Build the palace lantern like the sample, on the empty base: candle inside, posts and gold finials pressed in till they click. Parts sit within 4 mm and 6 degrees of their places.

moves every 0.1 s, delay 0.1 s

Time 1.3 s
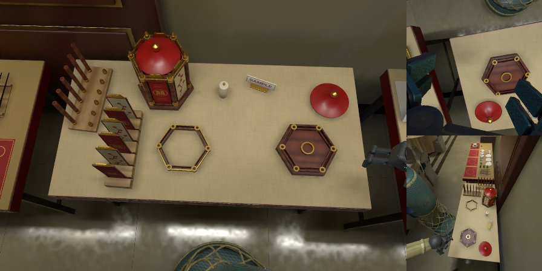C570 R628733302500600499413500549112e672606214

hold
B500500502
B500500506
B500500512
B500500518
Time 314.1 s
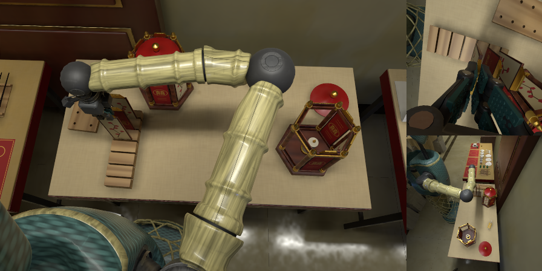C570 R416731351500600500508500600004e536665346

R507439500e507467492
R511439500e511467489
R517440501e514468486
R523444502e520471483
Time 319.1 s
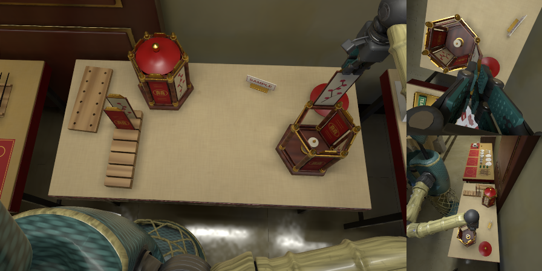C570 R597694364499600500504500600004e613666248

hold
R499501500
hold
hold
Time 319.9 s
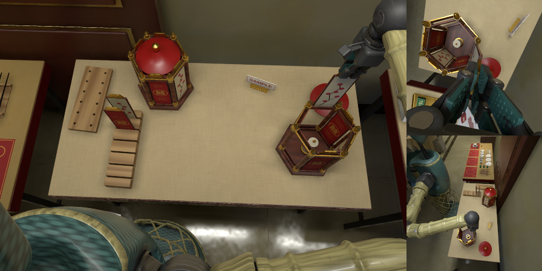C570 R597705364499600500504500600004e614668246

R499554500
R499555500e501514497
R499555499e501515498
R499552499e501514499
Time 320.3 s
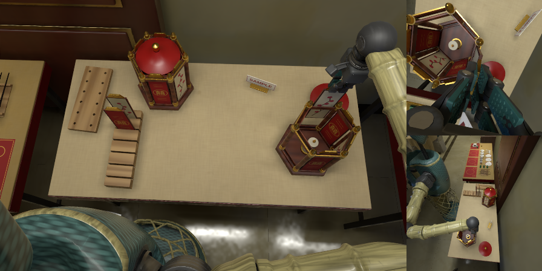C570 R597727364499600500504500600004e614674245

R500544499
R499535499
R499523500
R499514500
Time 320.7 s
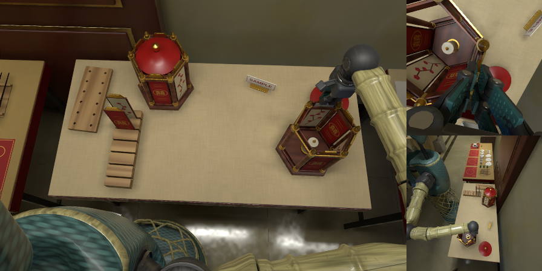C570 R598746364499600501504500600004e614677245

R499510500
R499509500
R499506500
hold
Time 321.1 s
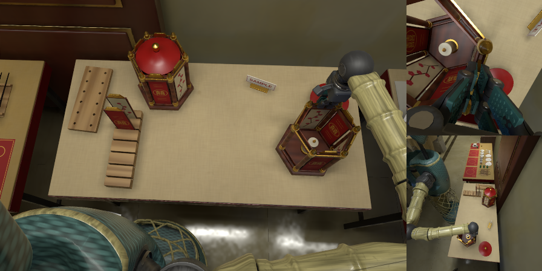C570 R598749364499600501504499600004e614678245

hold
R500500500
hold
hold
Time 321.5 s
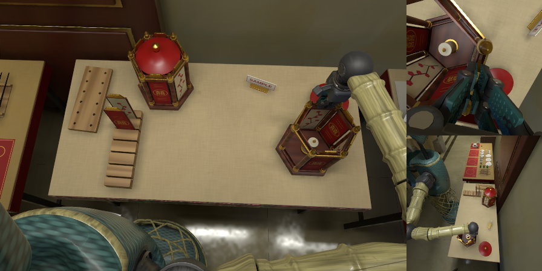C570 R598749364499600501504500600004e614678245

hold
R499499500
hold
hold
hold
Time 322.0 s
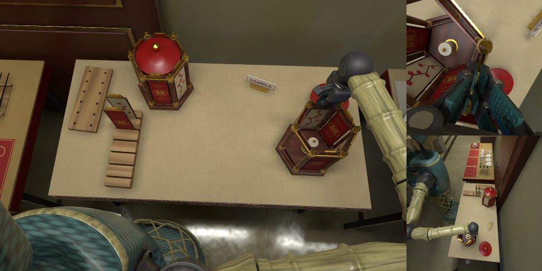C570 R598749364499600500504500600004e614678245

hold
R499499500500500500522
hold
hold
hold
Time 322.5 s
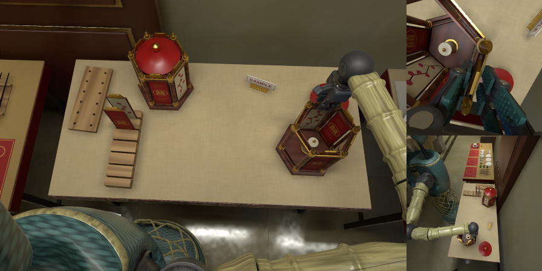C570 R598749364499600500504500600028e614678245

R499495500
R499486499
R497473499
R494459500
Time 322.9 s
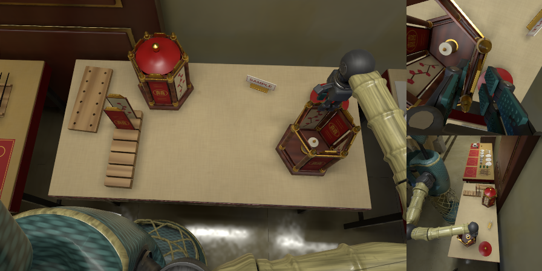C570 R598745363499600500504500600028e614676244

R480461500
R458477500
R443492500
R439497501e497500518
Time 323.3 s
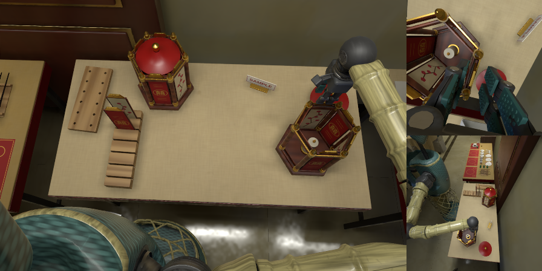C570 R582732363499600501504499600028e614673247

R438499501
R438500500
R437500500
R437500500499501501500e493497529
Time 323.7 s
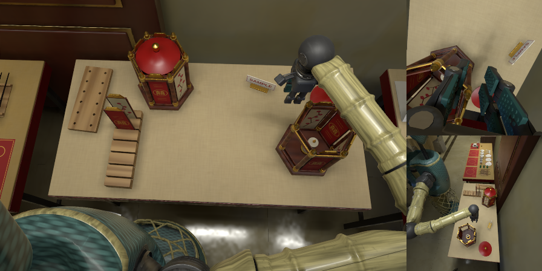C570 R556732363500600501504499600028e612672257

R437500500e492499531
R438500500e489498535
R438500500e488496536
R438500500e486496538
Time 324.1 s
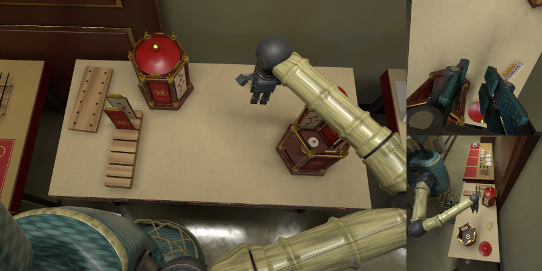C570 R533732363500600500505500600028e607671272

R437500500e483496541
R438500500500501500500e480497543
R438500500e477495544
R439500500e475497544
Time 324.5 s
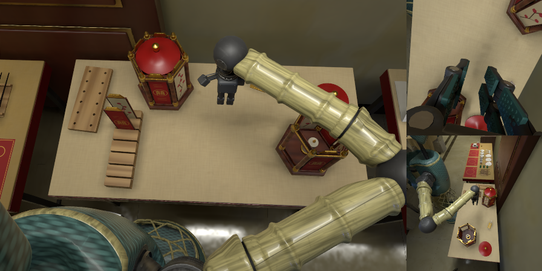C570 R506732363500600500506500600028e598669291

R438499500
R438500500
R438501500e466496544
R439500500500501501500e463499543
